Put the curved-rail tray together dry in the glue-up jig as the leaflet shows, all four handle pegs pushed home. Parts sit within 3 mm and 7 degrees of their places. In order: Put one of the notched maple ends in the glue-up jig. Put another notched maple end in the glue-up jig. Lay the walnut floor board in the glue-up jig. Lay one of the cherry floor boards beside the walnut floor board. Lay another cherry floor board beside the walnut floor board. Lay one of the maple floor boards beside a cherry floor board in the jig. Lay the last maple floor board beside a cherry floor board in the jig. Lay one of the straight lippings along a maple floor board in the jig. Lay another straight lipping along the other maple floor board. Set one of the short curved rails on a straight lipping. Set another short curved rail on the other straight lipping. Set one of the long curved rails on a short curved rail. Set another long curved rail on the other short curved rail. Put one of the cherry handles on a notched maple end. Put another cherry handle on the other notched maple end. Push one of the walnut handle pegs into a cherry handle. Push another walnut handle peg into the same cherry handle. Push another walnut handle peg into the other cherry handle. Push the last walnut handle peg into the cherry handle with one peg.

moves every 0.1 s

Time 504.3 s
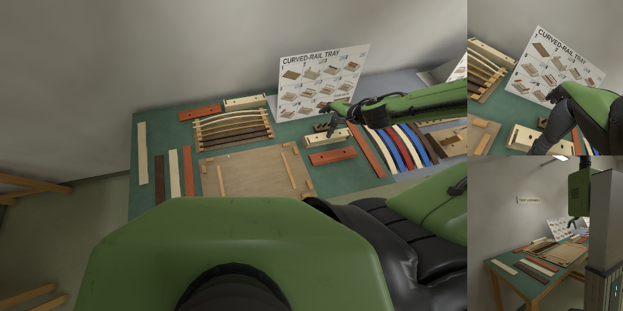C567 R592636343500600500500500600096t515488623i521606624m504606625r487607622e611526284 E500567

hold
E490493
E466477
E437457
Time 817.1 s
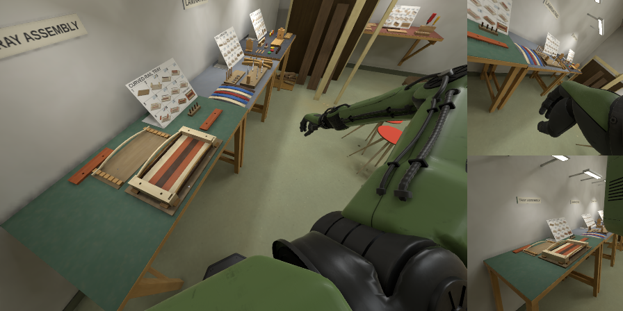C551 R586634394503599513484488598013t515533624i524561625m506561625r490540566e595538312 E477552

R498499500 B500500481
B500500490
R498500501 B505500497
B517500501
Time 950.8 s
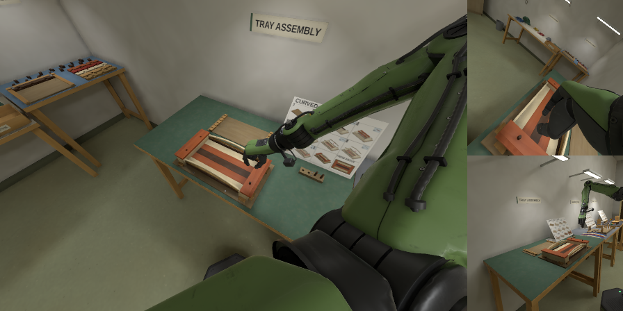C551 R516624337497600502407496537009t515530624i515564626m506543574r490540566e586522314 E477552

R502480499e501480500
R502485499e502485500
R501492500
hold
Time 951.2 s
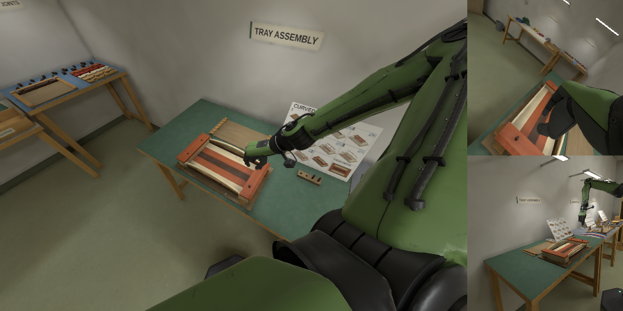C551 R517625337497600502407497537009t515530624i515564626m506543574r490540566e586522314 E477551

hold
hold
hold
R501501500
R509512501500503500500
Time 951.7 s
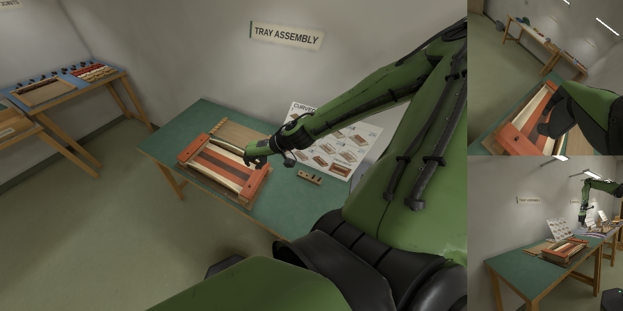C551 R517625337497600502407497537009t515530624i515564626m506543574r490540566e586522314 E477552

R518523503500507500500
R526531506500511500500
R532534508500513500500
R535534508500514500500
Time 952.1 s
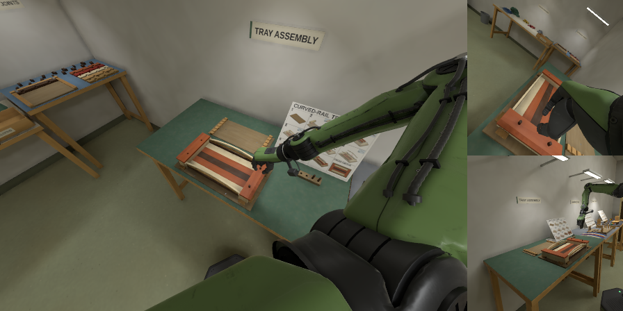C551 R527637339497600502413496550009t515530624i515564626m506543574r490540566e595535311 E477552

R536531508500515500500
R537529508500516500500
R539527508500516499500
R540526509500517499500
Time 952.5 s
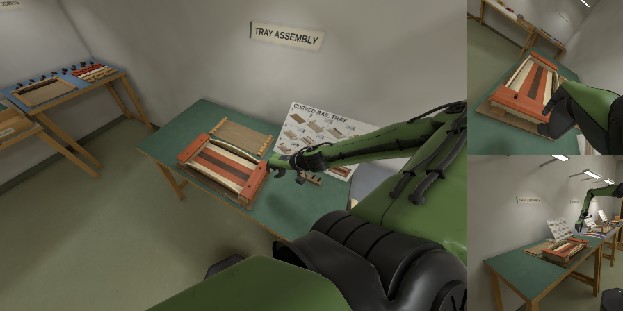C551 R542649342497600502425496566009t515530624i515564626m506543574r490540566e606548301 E477552

R541524509500517500500
R541521509500517500500
R541518509501517500500
R541517509501517499500
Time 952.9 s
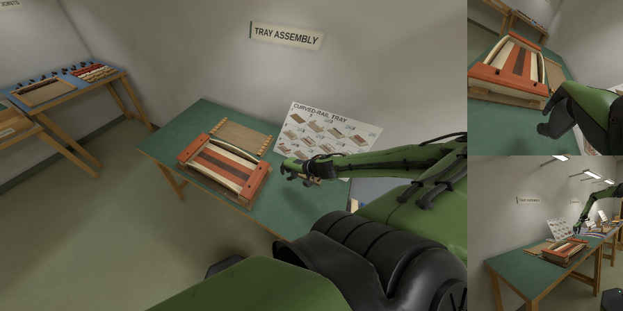C551 R562660347498600503447496585009t515530624i515564626m506543574r490540566e612558291 E477552

R541515509500517499500
R541513510500517500500
R541511510500517500500
R541509509500517500500
